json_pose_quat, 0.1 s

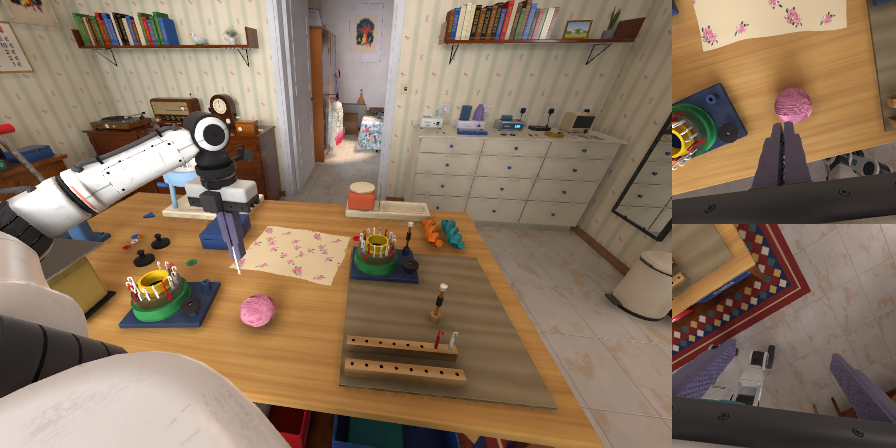R 432 -250 384, 0 0 -100, 0 -100 0, 128. L 307 557 208, 1 -1 -100, 52 -85 1, 3. Base. Head 46 32. Camera 133 64 572, 59 61 -52, 72 -70 0
{"right": {"position": [0.432, -0.250, 0.384], "rotation": [0.001, -1.000, 0.000, 0.000], "gripper": 0.128}, "left": {"position": [0.307, 0.557, 0.208], "rotation": [0.006, 0.962, 0.272, 0.002], "gripper": 0.003}, "base": [0.000, 0.000, 0.000], "head": [0.798, 0.551]}

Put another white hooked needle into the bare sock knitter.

{"right": {"position": [0.433, -0.251, 0.383]}, "left": {"position": [0.275, 0.612, 0.208], "rotation": [-0.001, 0.925, 0.380, -0.001], "gripper": 0.000}, "head": [0.796, 0.553]}
